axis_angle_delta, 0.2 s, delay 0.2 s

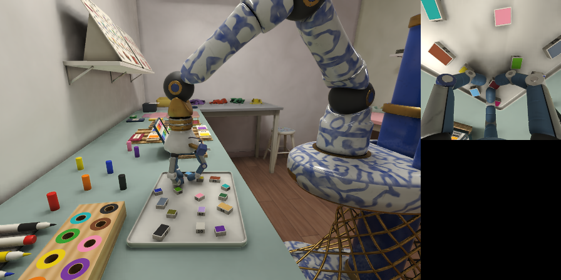R 557 87 10, 0 0 -100, 99 11 0, 18, tips 0 -18 133, 15 8 133, -15 8 133. Base. Camera 503 592 277, -4 -96 -29, -100 4 0

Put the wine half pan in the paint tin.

position: 0.0 0.0 0.0; gripper: 0.1; thumb: 0.0 0.3 -0.2; index: -0.6 -0.3 -0.3; middle: 0.6 -0.3 -0.3
base: 0.0 0.0 0.0
